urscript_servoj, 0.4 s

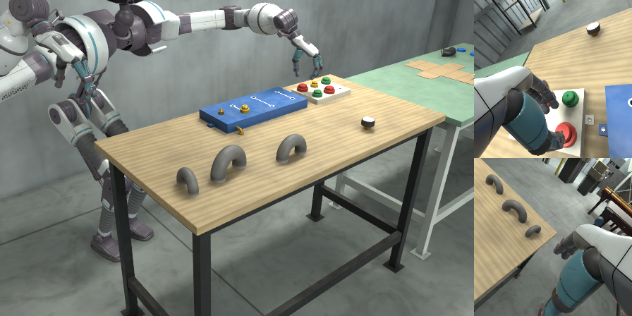R joints 13 76 69 127 90 -102 24, 460 -519 1129, 0 0 -100, 100 0 0, 119, tips 21 -14 152, 30 130 154, 6 130 155. L joints 115 77 -71 105 65 -73 45, 751 501 954, -1 0 -100, -97 -25 1, 45, tips 21 -25 153, 34 -91 154, 9 -91 154. Torso joints 310. Base. Camera 1589 -1395 1640, -47 74 -48, 84 54 2
servoj([0.2284, 1.3208, 1.2058, 2.2167, 1.5681, -1.7812, 0.4205]) # right
rq_move(0) # right
set_thumb([0.021, -0.014, 0.152]) # right
set_index([0.030, 0.130, 0.154]) # right
set_middle([0.006, 0.130, 0.155]) # right
servoj([2.0002, 1.3377, -1.2309, 1.8403, 1.1424, -1.2782, 0.7785]) # left
rq_move(158) # left
set_thumb([0.021, -0.025, 0.153]) # left
set_index([0.034, -0.091, 0.154]) # left
set_middle([0.009, -0.091, 0.154]) # left
set_torso([0.310])
set_base([0.000, 0.000, 0.0000])

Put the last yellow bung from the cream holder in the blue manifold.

servoj([0.2278, 1.3207, 1.2052, 2.2163, 1.5674, -1.7814, 0.4196]) # right
servoj([2.0066, 1.3690, -1.2521, 1.6996, 1.1970, -1.1937, 0.6228]) # left
set_thumb([0.022, -0.025, 0.153]) # left
set_index([0.034, -0.090, 0.154]) # left
